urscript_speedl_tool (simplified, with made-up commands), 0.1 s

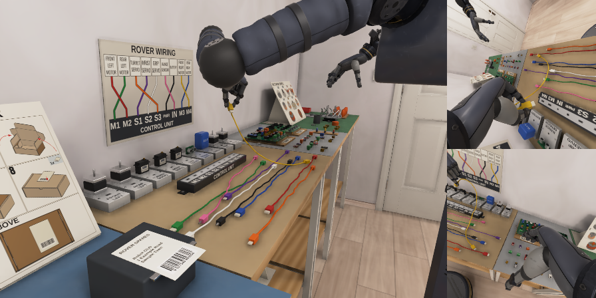R 492 46 1247, -19 94 -28, -84 0 55, 96, tips 15 -12 123, 21 106 124, 4 106 125, -13 107 122, -28 104 102. L 27 107 1003, -19 94 27, -88 -4 -47, 4, tips 16 -33 124, 16 -58 126, 7 -45 63, -10 -43 56, -21 -41 51. Base. Camera 335, 0 25 97, 100 -2 0

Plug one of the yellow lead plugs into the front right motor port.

right: speedl(in_tool([0.000, 0.000, 0.000, 0.00, 0.00, 0.00]), a=5)
right: rq_move(0)
right: set_thumb([0.000, 0.000, 0.000])
right: set_index([0.000, 0.000, 0.000])
right: set_middle([0.000, 0.000, 0.000])
right: set_ring([0.000, 0.000, 0.000])
right: set_little([0.000, 0.000, 0.000])
left: speedl(in_tool([-0.223, -0.139, 0.137, -0.23, -0.72, -0.62]), a=5)
left: rq_move(255)
left: set_thumb([0.000, 0.000, 0.000])
left: set_index([0.000, 0.000, 0.000])
left: set_middle([0.000, 0.000, 0.000])
left: set_ring([0.000, 0.000, 0.000])
left: set_little([0.000, 0.000, 0.000])
set_base([0.000, 0.000, 0.00])
